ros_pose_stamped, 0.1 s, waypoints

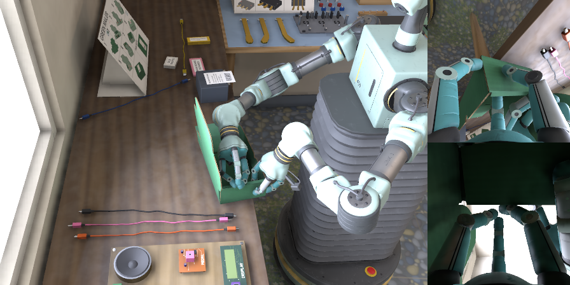R 530 251 902, -8 96 -28, -86 8 50, 8, tips 0 -10 147, 16 -1 148, -9 5 147. L 460 224 841, 38 -2 -92, 33 94 12, 24, tips 0 15 148, 33 -19 147, -4 -6 144. Base. Camera 691 1113 1892, -7 -72 -69, -100 7 3
right_pose: {position: {x: 0.5301, y: 0.2513, z: 0.9020}, orientation: {x: -0.420, y: 0.681, z: 0.534, w: 0.274}}
right_gripper: {position: 0.0083}
right_thumb: {thumb_x: 0.0000, thumb_y: -0.0102, thumb_z: 0.1467}
right_index: {index_x: 0.0162, index_y: -0.0010, index_z: 0.1478}
right_middle: {middle_x: -0.0087, middle_y: 0.0050, middle_z: 0.1470}
left_pose: {position: {x: 0.4602, y: 0.2241, z: 0.8407}, orientation: {x: 0.178, y: 0.965, z: 0.026, w: 0.193}}
left_gripper: {position: 0.0243}
left_thumb: {thumb_x: 0.0000, thumb_y: 0.0149, thumb_z: 0.1481}
left_index: {index_x: 0.0330, index_y: -0.0191, index_z: 0.1466}
left_middle: {middle_x: -0.0042, middle_y: -0.0061, middle_z: 0.1438}
base: {forward: 0.0000, left: 0.0000, turn_left: 0.000}

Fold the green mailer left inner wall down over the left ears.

right_pose: {position: {x: 0.5313, y: 0.2500, z: 0.8982}, orientation: {x: -0.421, y: 0.681, z: 0.532, w: 0.276}}
right_gripper: {position: 0.0078}
right_thumb: {thumb_x: 0.0000, thumb_y: -0.0101, thumb_z: 0.1471}
right_index: {index_x: 0.0152, index_y: -0.0030, index_z: 0.1468}
right_middle: {middle_x: -0.0087, middle_y: 0.0051, middle_z: 0.1470}
left_pose: {position: {x: 0.4604, y: 0.2228, z: 0.8407}, orientation: {x: 0.181, y: 0.964, z: 0.025, w: 0.194}}
left_gripper: {position: 0.0089}
left_thumb: {thumb_x: 0.0000, thumb_y: -0.0023, thumb_z: 0.1390}
left_index: {index_x: 0.0141, index_y: -0.0201, index_z: 0.1426}
left_middle: {middle_x: 0.0068, middle_y: 0.0044, middle_z: 0.1348}
base: {forward: -0.0001, left: 0.0000, turn_left: 0.000}
